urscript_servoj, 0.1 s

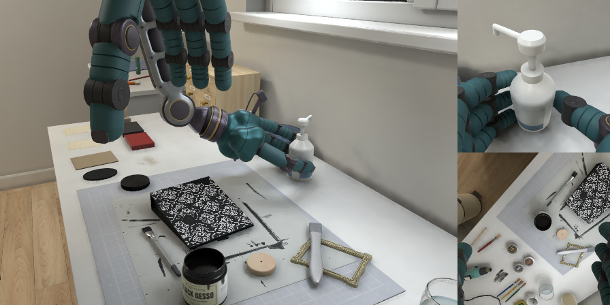R joints -38 57 -20 74 -2 59 -63, 736 145 352, 0 0 -100, 0 100 0, 202, tips 0 -119 232, 37 116 235, 0 116 235, -37 116 235. L joints 38 69 -1 87 -4 -51 75, 841 665 56, 79 44 -43, 49 -87 1, 56, tips 0 42 230, 37 -37 233, 0 -42 234, -37 -42 234. Torso joints 212. Camera 964 -273 465, -30 87 -39, 95 32 0
servoj([-0.6685, 0.9957, -0.3461, 1.2957, -0.0294, 1.0337, -1.1031]) # right
rq_move(0) # right
set_thumb([0.000, -0.119, 0.232]) # right
set_index([0.037, 0.116, 0.235]) # right
set_middle([0.000, 0.116, 0.235]) # right
set_ring([-0.037, 0.116, 0.235]) # right
servoj([0.6667, 1.1993, -0.0098, 1.5199, -0.0706, -0.8967, 1.3014]) # left
rq_move(184) # left
set_thumb([0.000, 0.042, 0.230]) # left
set_index([0.037, -0.037, 0.233]) # left
set_middle([0.000, -0.042, 0.234]) # left
set_ring([-0.037, -0.042, 0.234]) # left
set_torso([0.212])

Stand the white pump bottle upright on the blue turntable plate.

servoj([-0.6686, 0.9948, -0.3462, 1.2972, -0.0295, 1.0326, -1.1032]) # right
servoj([0.6623, 1.1888, -0.0122, 1.5299, -0.0676, -0.8975, 1.3027]) # left
rq_move(203) # left
set_thumb([0.000, 0.023, 0.225]) # left
set_index([0.037, -0.031, 0.231]) # left
set_middle([0.000, -0.028, 0.231]) # left
set_ring([-0.037, -0.029, 0.231]) # left
